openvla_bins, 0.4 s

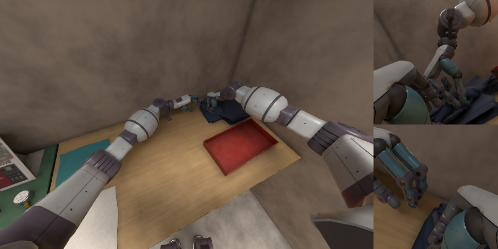R 159 -116 920, -15 68 72, -39 -71 59, 0, tips 20 39 152, 26 57 153, 9 56 79. L 59 -124 899, 66 22 72, -63 68 38, 30, tips 21 -33 154, 30 -83 155, 6 -83 154. Base. Camera 697, 0 -64 -77

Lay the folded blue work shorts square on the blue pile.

127 129 128 135 136 129 0 128 128 128 128 128 128 128 128 128 128 128 128 128 128 128 62 128 128 128 128 128 128 128 128 128 128 128 128
